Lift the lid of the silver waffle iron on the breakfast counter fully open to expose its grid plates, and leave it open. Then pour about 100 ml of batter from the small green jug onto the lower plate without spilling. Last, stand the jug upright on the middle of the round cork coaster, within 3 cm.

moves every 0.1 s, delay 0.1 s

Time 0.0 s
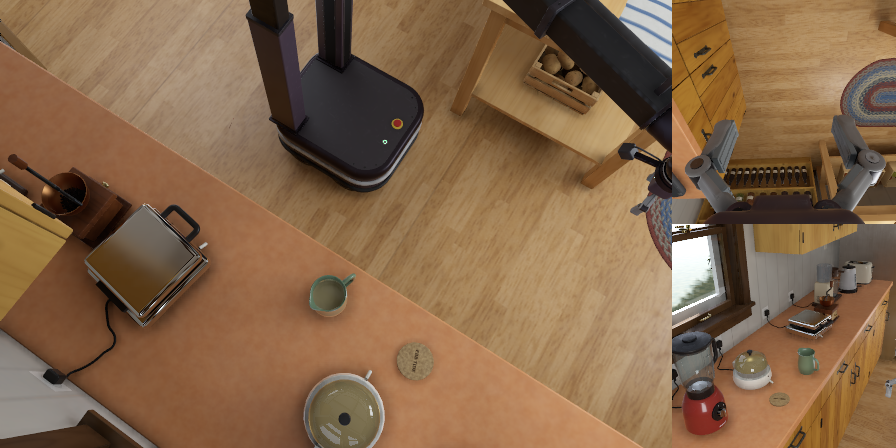C573 R651750341500600500555500584070e636701361

hold
R495500498499502500500
R486500495499505499500
R474500493498509498500
R463499490497513497500
R453499488495517497500
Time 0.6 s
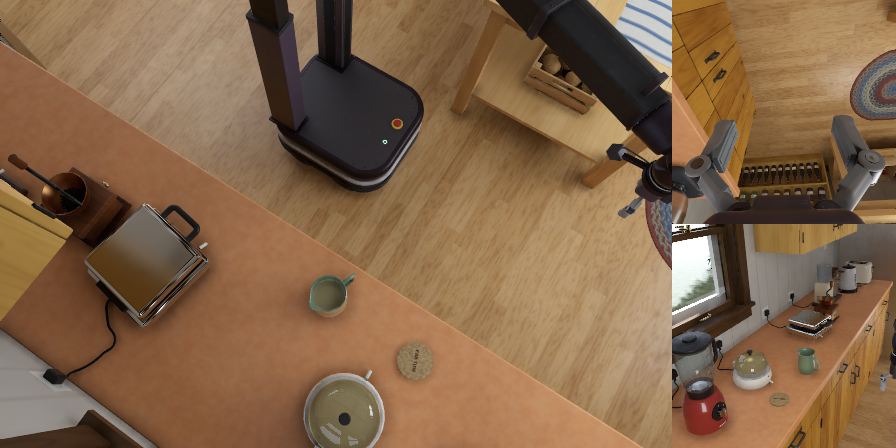C573 R643750339502600498563501578070e630701360

R443499487495520496500
R437499487494523495500
R436498487494524495500
R436498488494524495500
R436498489494524495500
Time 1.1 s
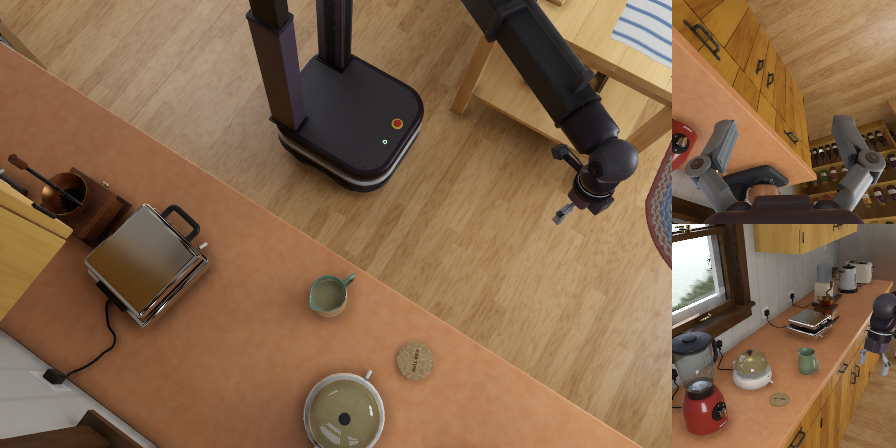C573 R611749332507599486588501547070e600701361

R436497491494524495500
R436497492494524495500
R436496493494524494500
R435496493493525494500
R436495494493525493500
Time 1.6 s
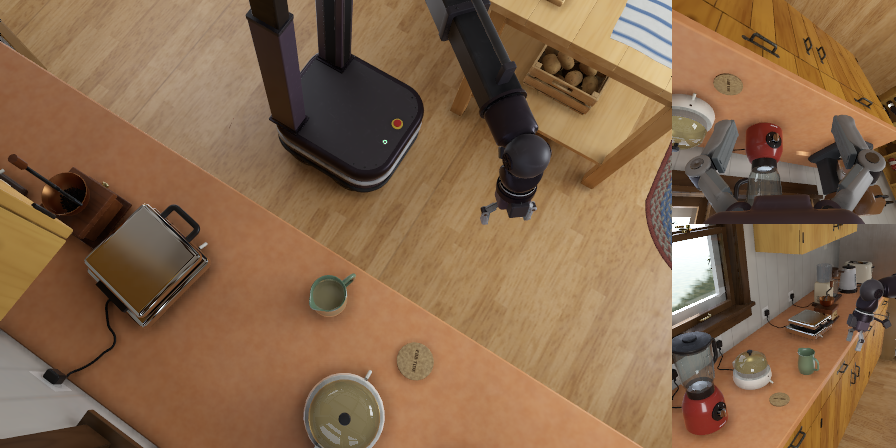C573 R576748328508595471600493504070e568701365

R437495496493524493500
R436495497493524493500
R437494498493525493500
R437494499492525493500
R438493500492524493500
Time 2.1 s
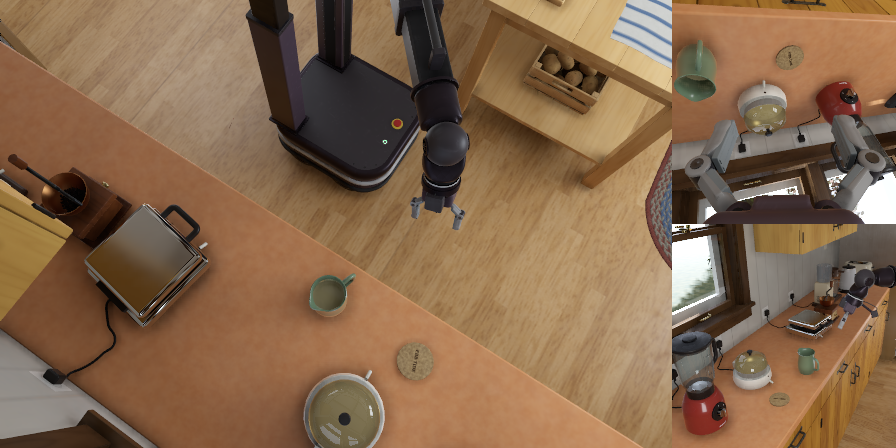C573 R542745327504590456589477461070e540701372

R438493501492523492500
R439493502492523492500
R438492503492524492500
R438492503491524492500
R438492504490523492500
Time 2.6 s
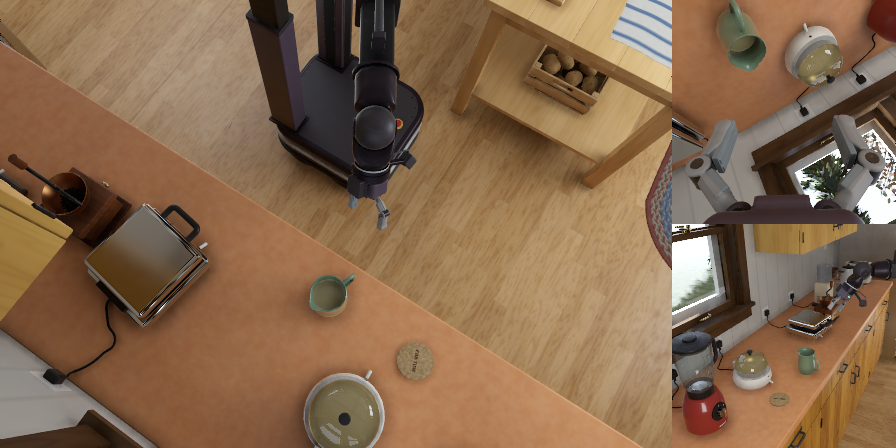C573 R508741328495582444560457432070e514701380

R437491506490523491500
R437490507490523491500
R438490508490522491500
R437490509489522491500
R436489510489522491500
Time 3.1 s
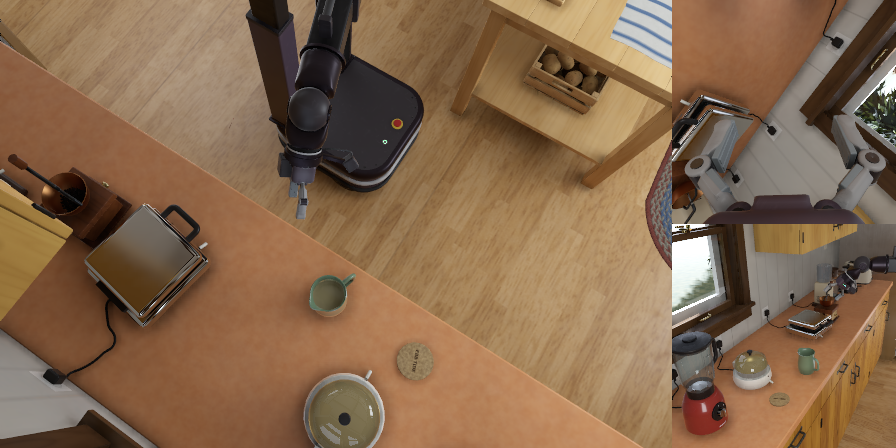C573 R474737333482572433520436426070e491701388

R436489511488521492500
R437489512488521492500
R442490512488519492500
R450490511490516493500
R462492508492512495500
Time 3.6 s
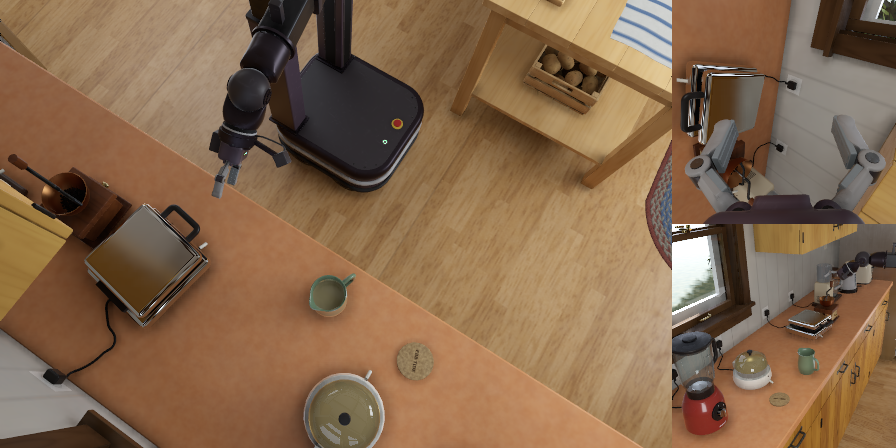C573 R444732339468562428485422439070e469701396

R473494506494509497500
R485497504497505499500
R494499501499502500500
hold
hold
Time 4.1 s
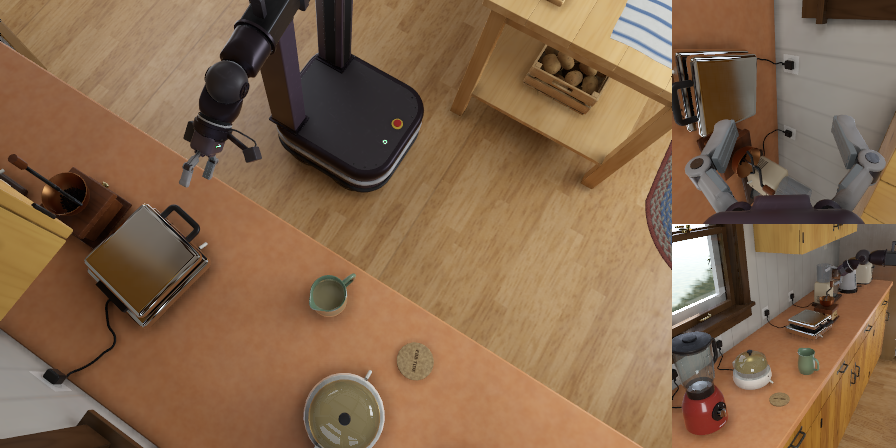C573 R431729342462557428473418449070e461701399

R501500500
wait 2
R500503500
R500506500e500507500
R500510500e500511500
R501514500e500514500
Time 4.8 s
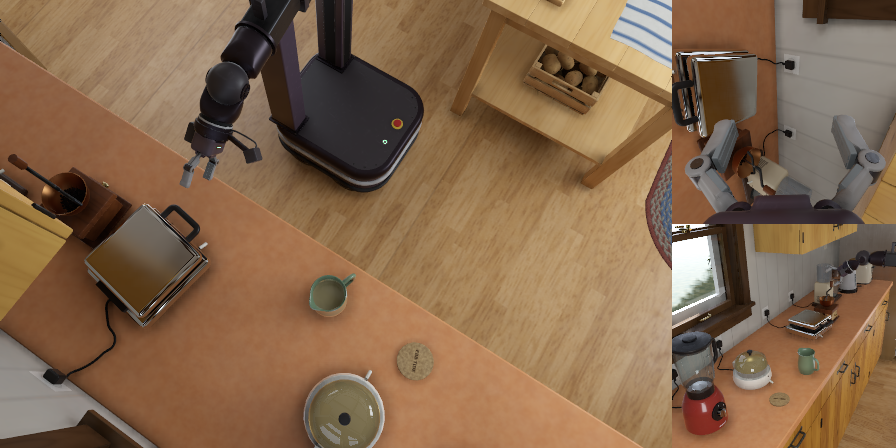C573 R431730342462557428473418449070e461702399

R501519500e500519500
R500522499e500521499
R500525499e499522498
R500528500e499522498
R500528500e499522499
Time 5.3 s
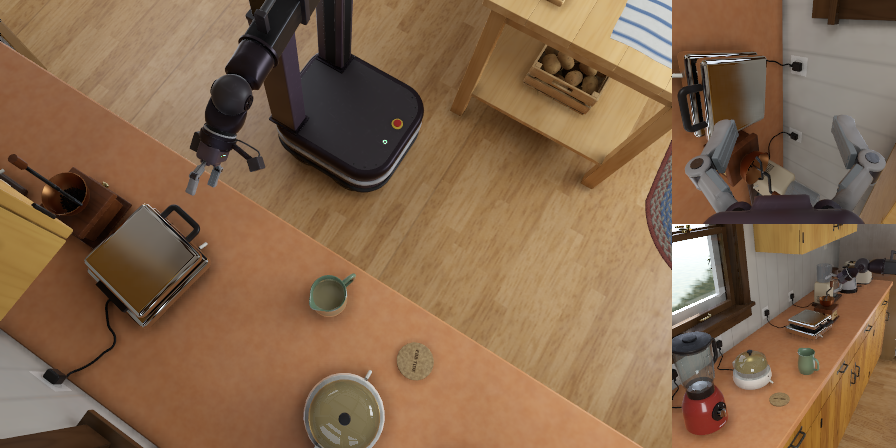C573 R431741342462558428473418449070e461712399

R500527500e500522499
R500526500e500522500
R501525500e500522500
R501525500e500522500
R500525500e500522500
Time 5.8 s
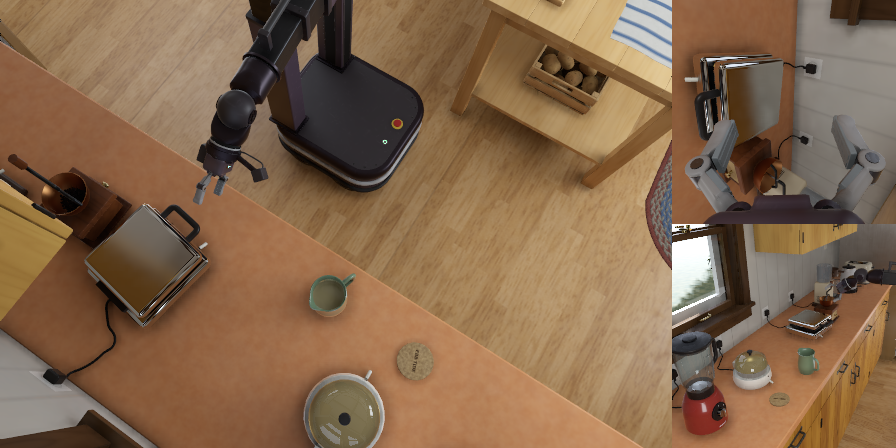C573 R431754342462559429473419448070e461725399

R500525500e500522500
R500526500e500522500
R500526500e500522499
R500526500e500522499
R500526500e500522500
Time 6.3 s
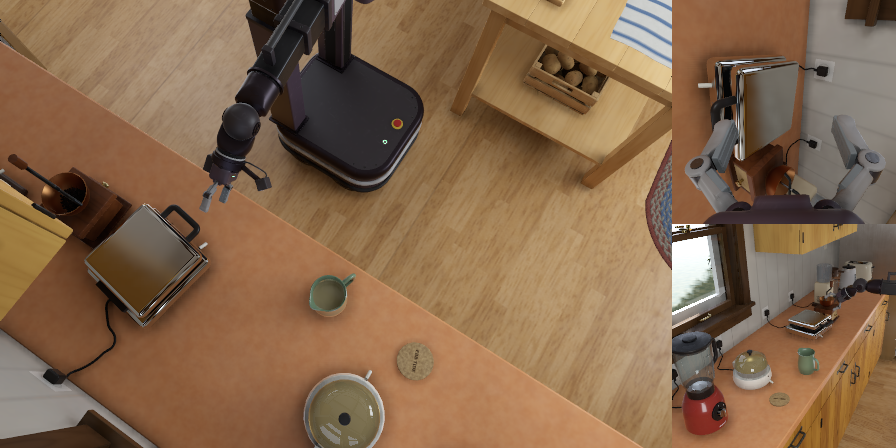C573 R431766342462559429473419448070e461737399

R501525500e500522500
R501525500e500522500
R500525500e500522499
R500526500e499522499
R500526500e500522499
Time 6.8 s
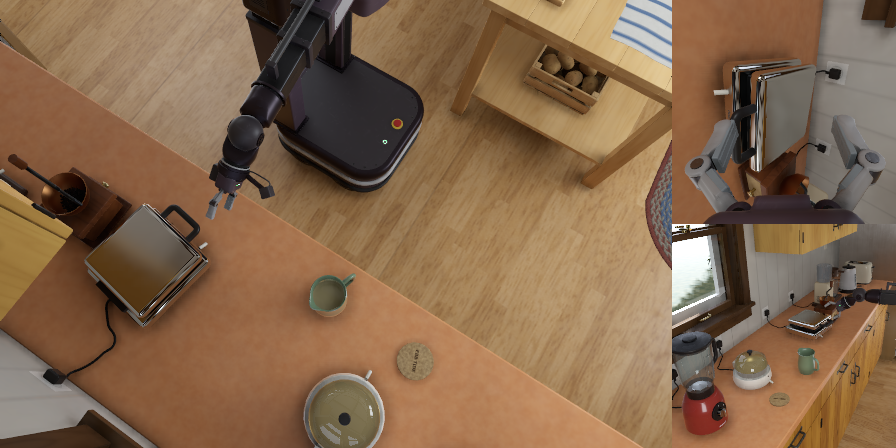C573 R431779342462559428473419448070e461750399

R500526499e500522499
R500526499e500522499
R500525500e500522500
R501525500e500522500
R501525500e500522500
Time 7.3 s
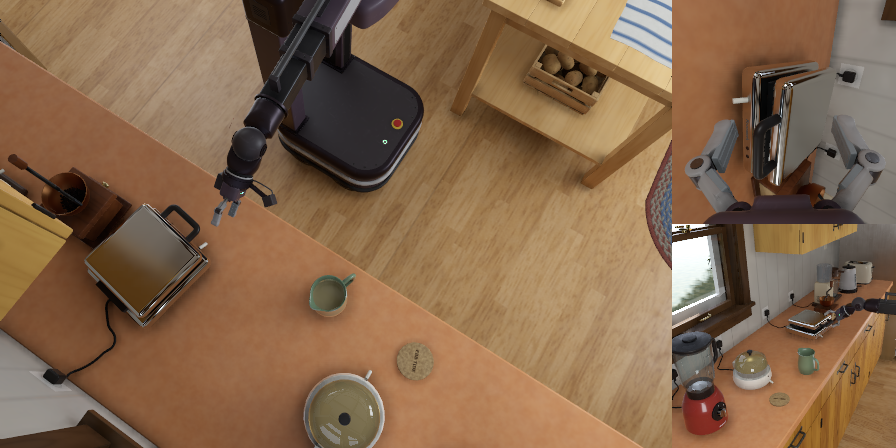C573 R431790342462559429473419448070e461763399

R500526500e500522500
R500525500e500522500
R500521500e501522501
R500517500e501520502
R500512500e501513501
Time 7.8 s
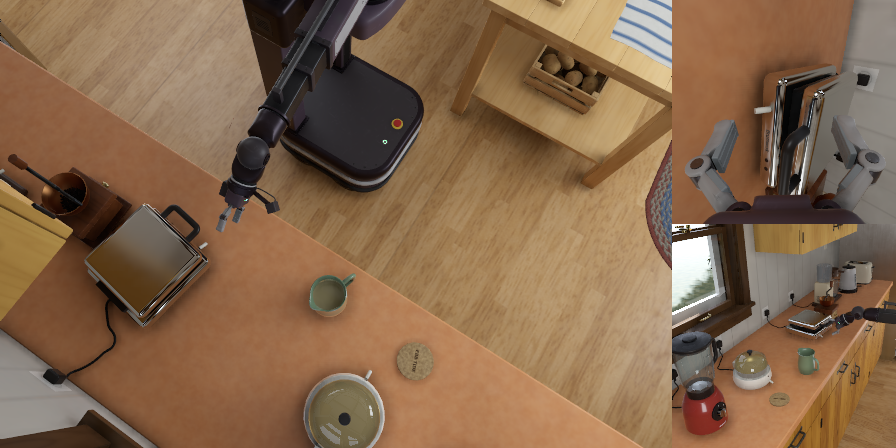C573 R431803342462558428473419449070e461775399

R500506500e500507500
hold
hold
R499500501500501500500
R492498503498503501500
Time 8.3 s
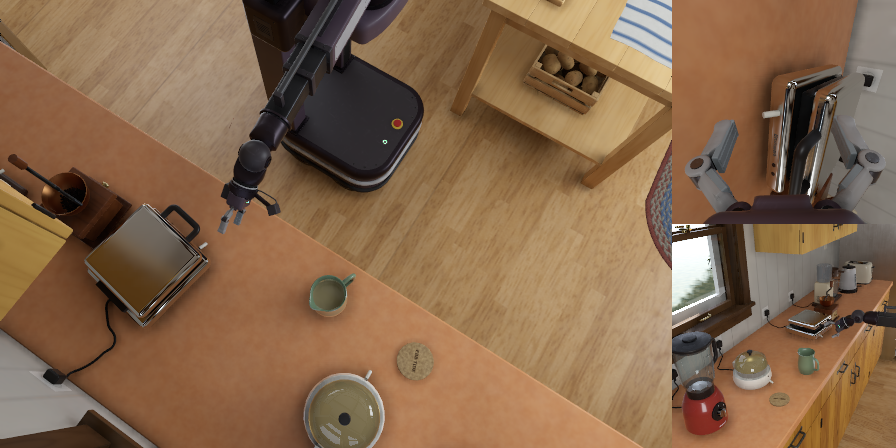C573 R431807342462557428473418449070e461779399

R483495507497506502500
R472491511495509504500
R464487515493511505500
R459487515493512505500
R459489512494511504500
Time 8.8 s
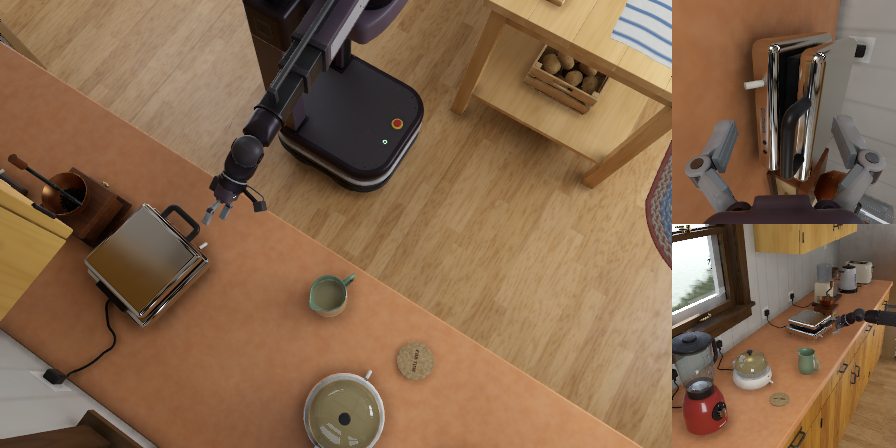C573 R420803347450550429472413459070e456779402

R465496503498508501500
R473504496502505498500
R481509490504503496500
R487511488505501495500
R490511488506500495500
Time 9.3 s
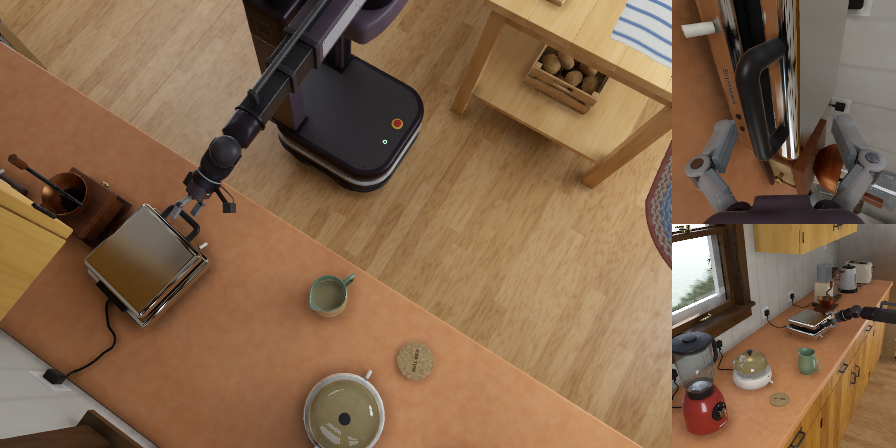C573 R403803348441549436467413464070e445779400

R490511489506500495500
R492509491505500496500
R495506494504500497500
R498503497
hold
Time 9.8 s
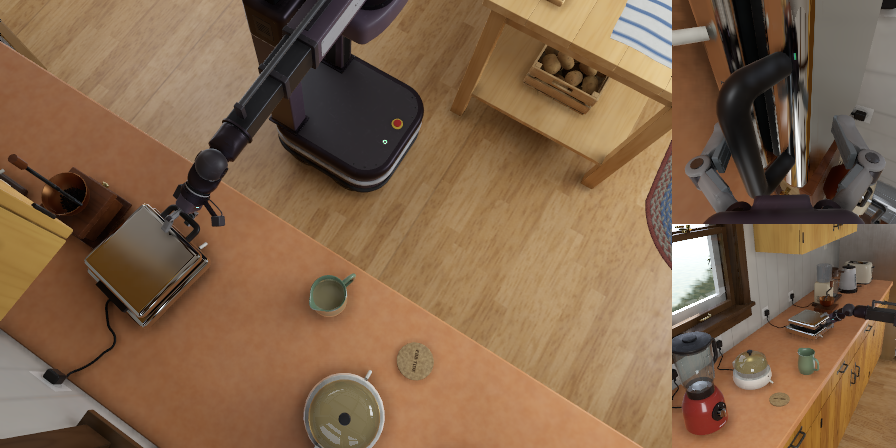C573 R398808342445559441460419456070e438779392

hold
hold
R500496500e500496500
R500489500e500489500
R500480500e500482501
R500474500e501478501
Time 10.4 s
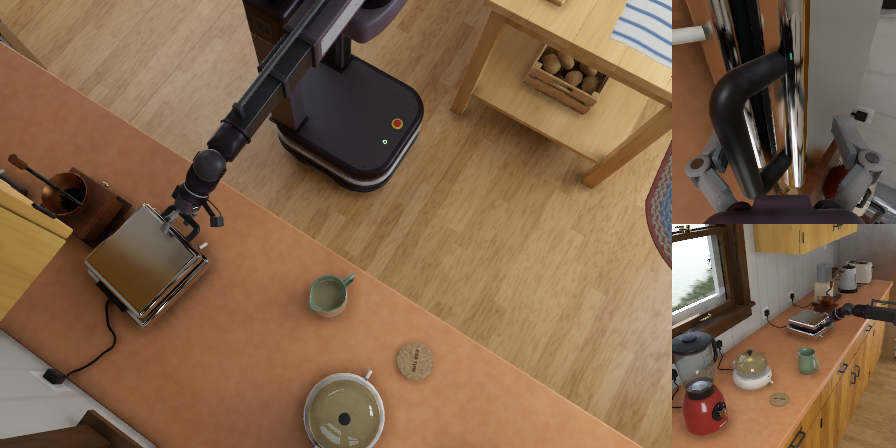C573 R398807342446560441460420456070e438777392

R501470500e502477502
R501472500e501478501
R500474500e500478500
R500474500e500478500
R500474500e500478500
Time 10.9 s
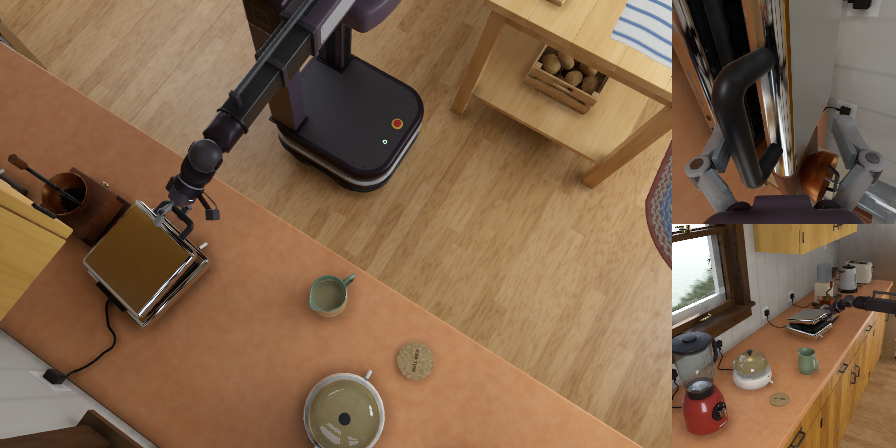C573 R398793342445558440461419457070e438764392

R500476500e500478500
R500481500e498478498
R501489500e499486499
R501496500
hold
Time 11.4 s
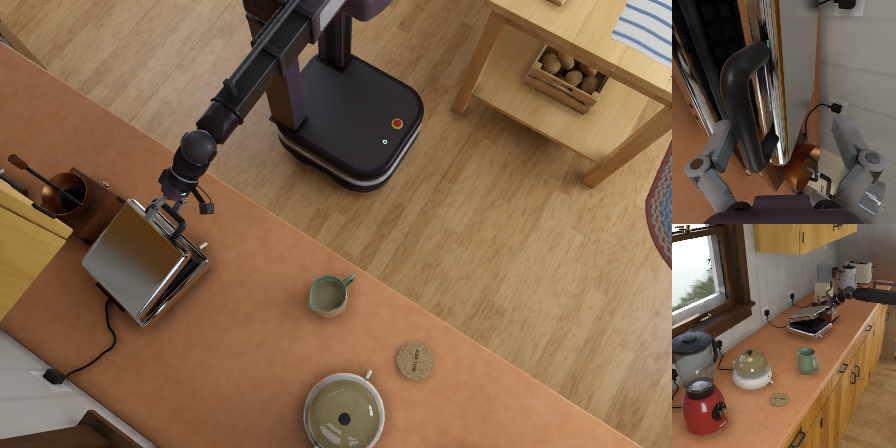C573 R398782342446560441460420456070e438753392

hold
hold
R499497499498500501472
R499495498497499502460
R498492498496499503460
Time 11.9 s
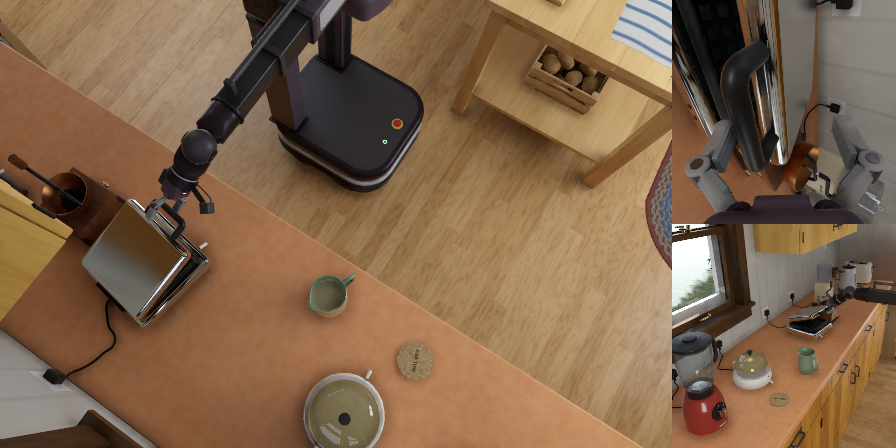C573 R398782342445558440461419457069e438753392

R498490497494499504460
R497487497493499505460
R497485496492498506467
R495482494491497506500
R492480491489497507500
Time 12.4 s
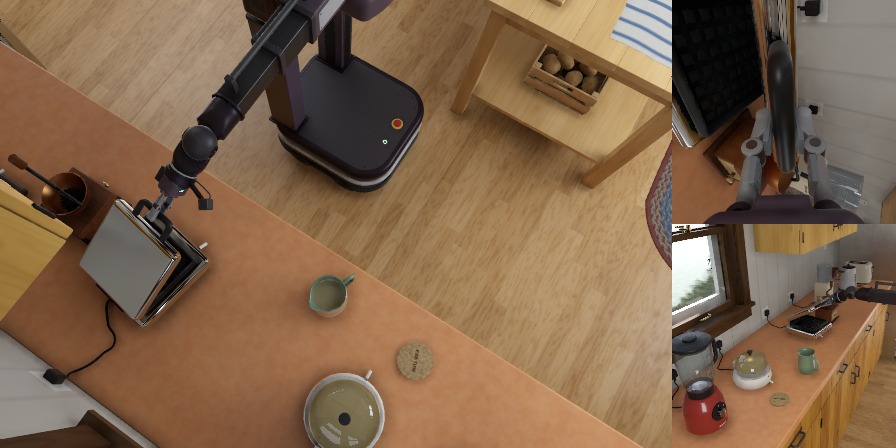C573 R397776341443546432469411466015e438753394

R489476487488498509500
R486474484487498510500
R483472481487497511500
R481471478487497511500
R479473477488498510500
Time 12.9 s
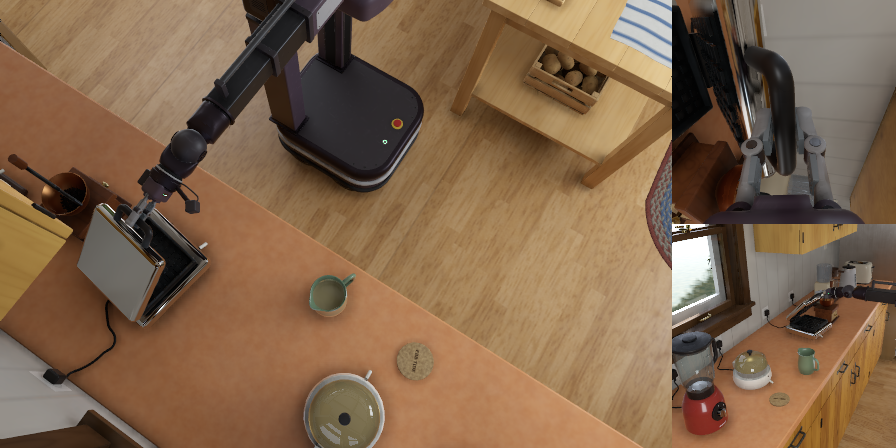C573 R389763333441520422486402486015e433753392

R478475475489498510500
R477477474490498509500
R476479474492498508500
R476482473493499507500
R475485473494499507500
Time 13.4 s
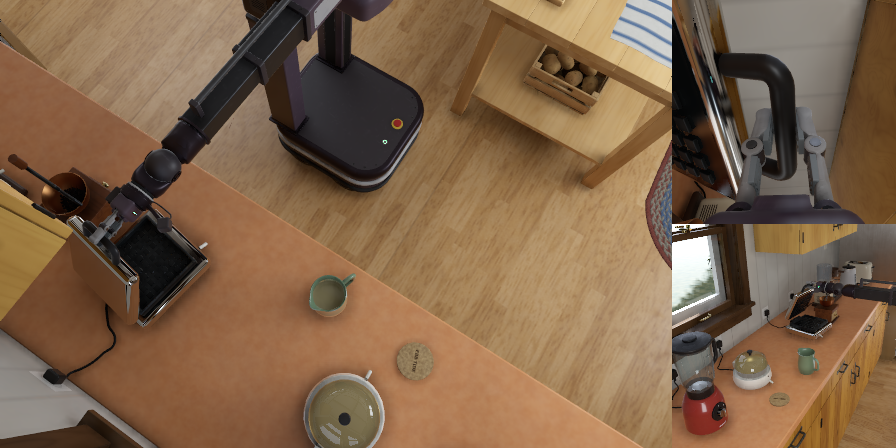C573 R377751319442496418502400503015e421753380

R475488472495499506500
R474491472496500504500
R474494471498500503500
R473496471499500502500
R473500471
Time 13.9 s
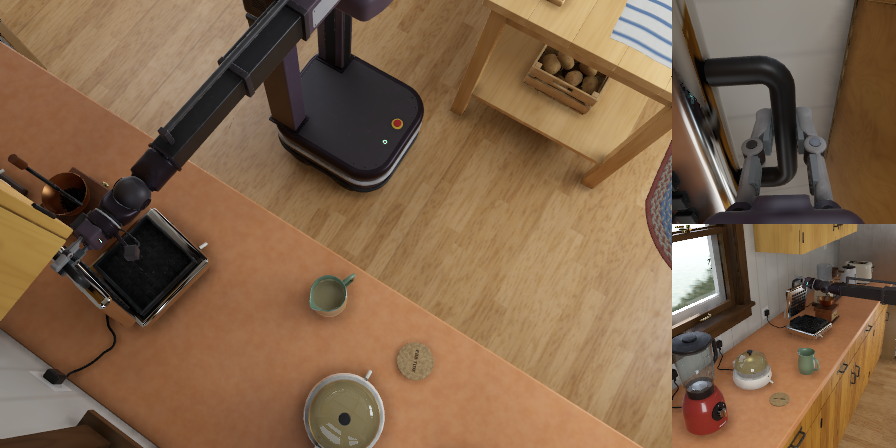C573 R363746304444486419509401511015e406753365

R473502471501501499500
R477505475502501498500
R481506479503501498500
R486506485503501498500
R490505490502501499512
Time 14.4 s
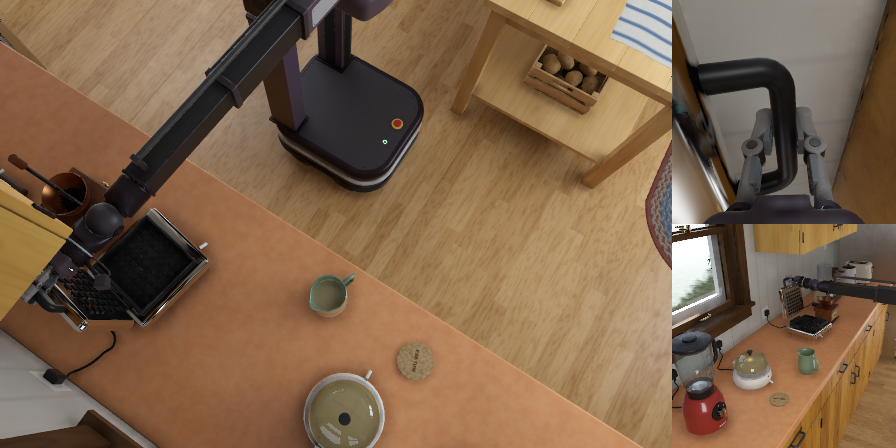C573 R351748290442489419507401509015e394753350

R495503495502500499500
hold
hold
hold
hold
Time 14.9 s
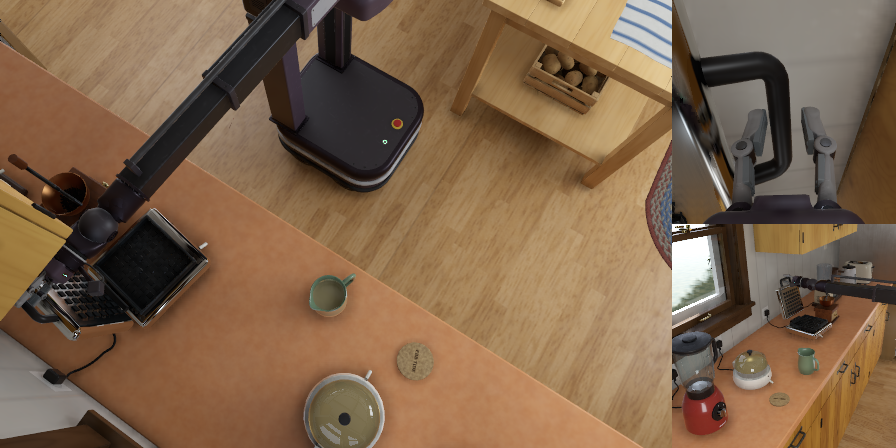C573 R349748288442491419506400507027e392753348

R500501500
hold
hold
R503499504499500501500
R507498508
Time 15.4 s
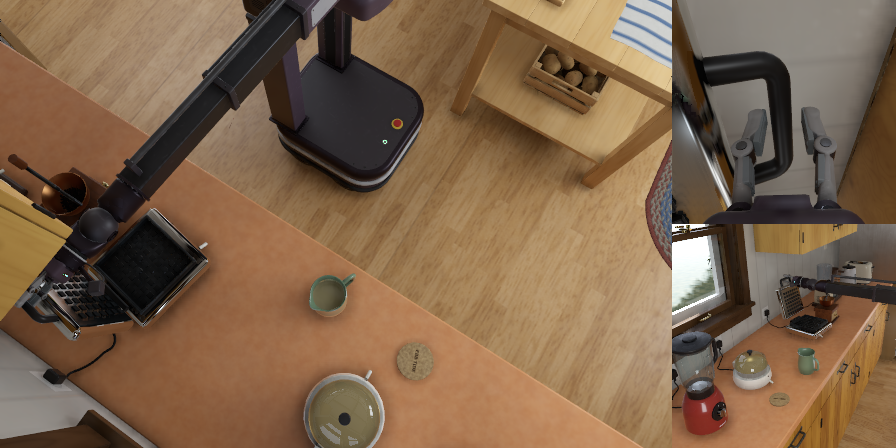C573 R349749289442491419506400507027e392753348

R511498514499500501500
R514498519
R518499526
R523500530500500499500
R534507532501500494500
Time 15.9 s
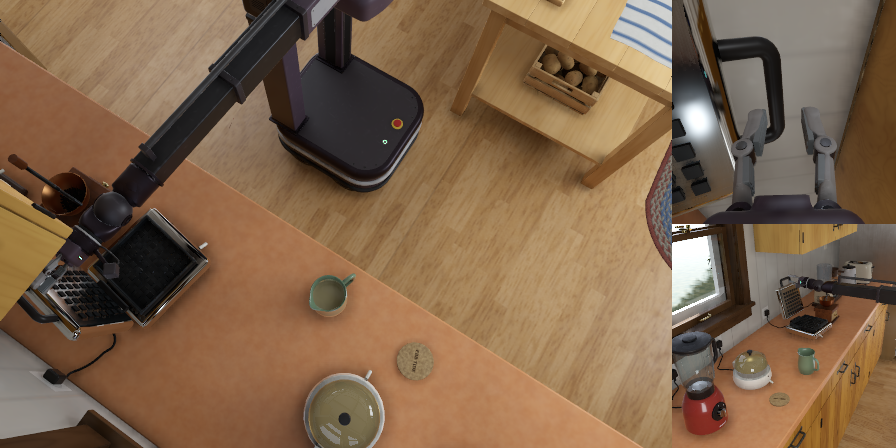C573 R356748299442489419507401508027e398753356

R545515531503499489497
R553521522504498483500
R556525512504497479500
R558527504504496477500
R559527500505495477500
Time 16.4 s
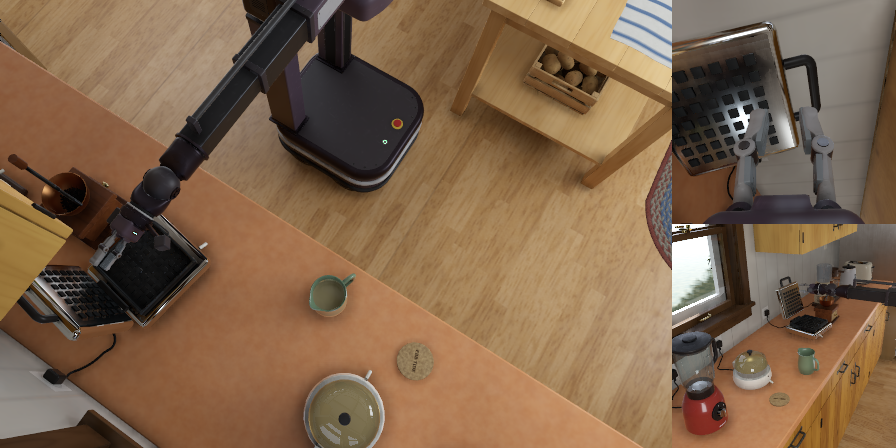C573 R379756310444506418484401504024e420753371

R560526498505494477500
R560525498505494477500
R560523498505494478500
R562521498506493479500
R563520499506492479500
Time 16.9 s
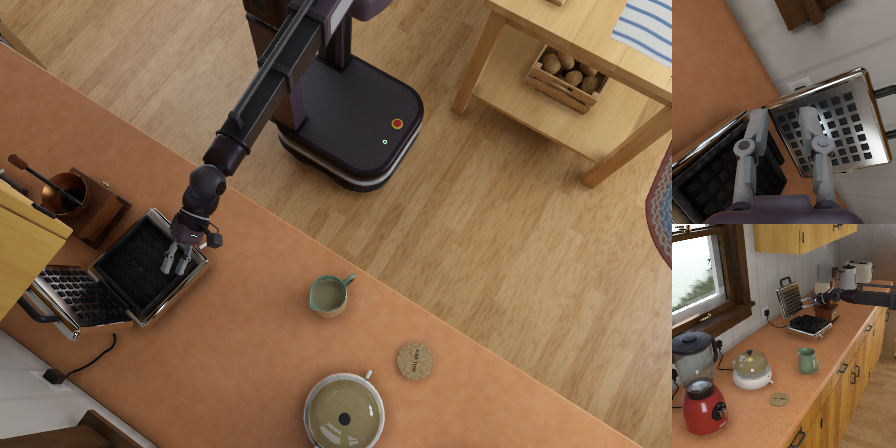C573 R415771309463536414442419492024e442753373

R562518500506491479500
R562515501506491480500
R563513503506491481500
R564511504507490481500
R563510506507490481500
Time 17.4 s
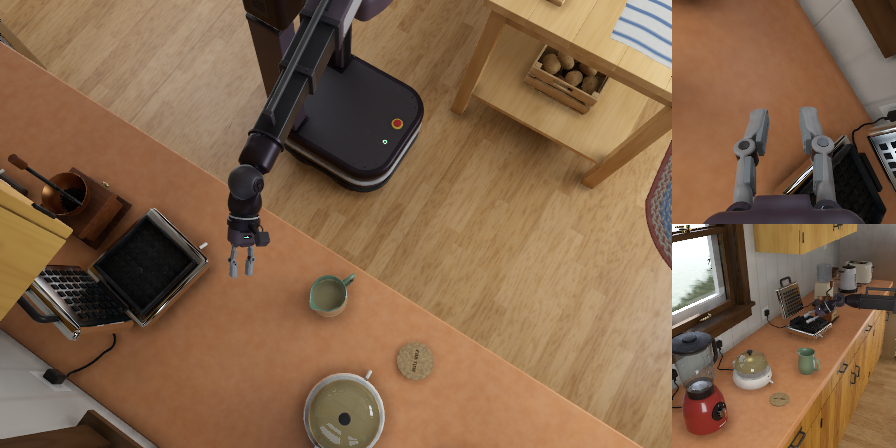C573 R445779309490552415421444476024e460753374

R563508507507490481500
R564505509506489482500
R564502511507488482500
R562500513507488483500
R553499512506490485500
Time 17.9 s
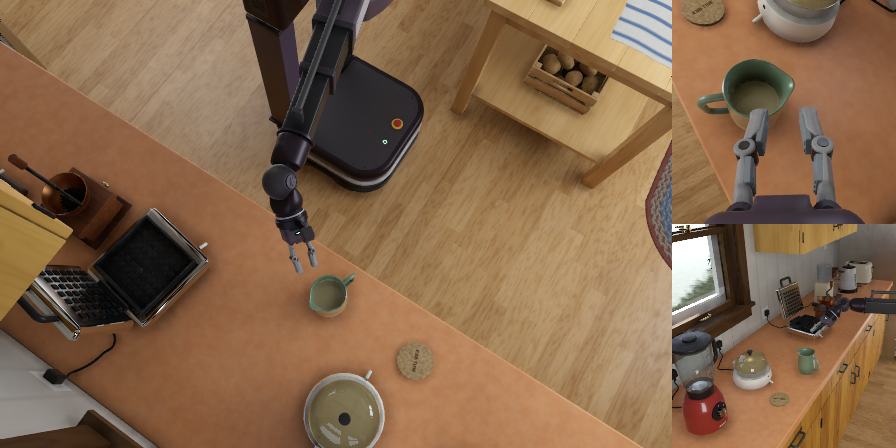C573 R480782314525559423414477455024e475753375

R544498511505491488500
R533498509504493491500
R523497507503495493500
R511498503
R503499500500499499500
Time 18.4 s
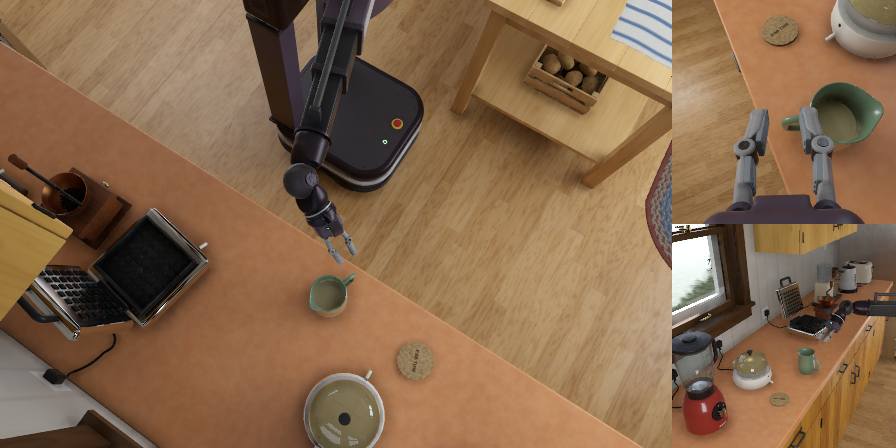C573 R502781319548557434419500441024e484753375

R500500500500499500500
hold
hold
hold
R500503499e500503500
R500510499e500510500
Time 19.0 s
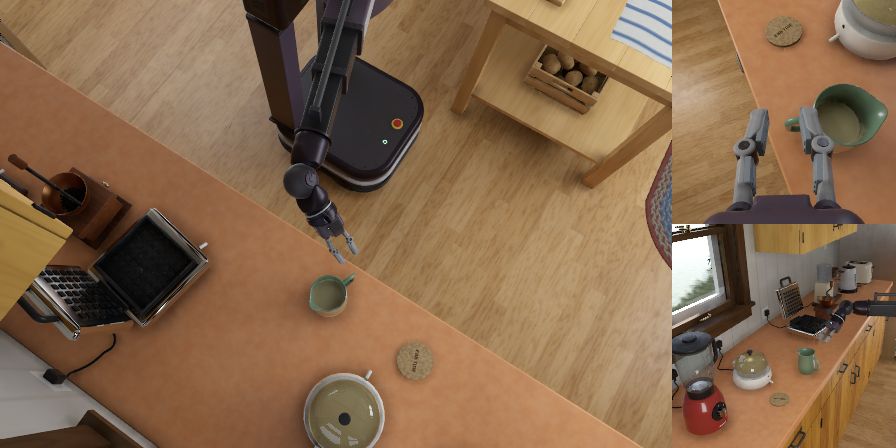C573 R503781319549557434420500440024e484753375

R500517500e500518500
R500524500e501521500
R500528500e501522499
R500528500e501522499
R500527500e501522500
